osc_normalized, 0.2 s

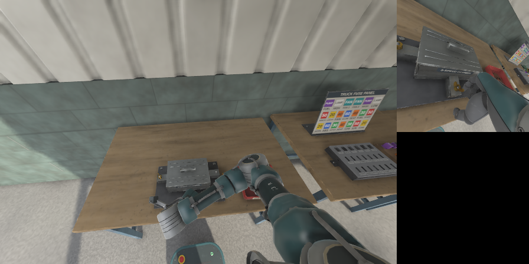R 314 4 889, 0 -1 -100, 79 -62 1, 29, tips 15 17 124, 15 79 125, 6 43 73, -10 41 66, -22 39 59. Base. Head -8 47. Camera 132 -14 1568, 67 -9 -73, -14 -99 0

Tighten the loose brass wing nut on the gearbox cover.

[-0.051, 0.068, -0.002, 0.000, 0.000, 0.000, 0.43, 0.000, 0.000, 0.000, 0.000, 0.000, 0.000, 0.001, -0.001, 0.007, 0.000, 0.000, 0.000, 0.000, 0.000, 0.000, 0.000, 0.000, 0.000, 0.000, 0.000]
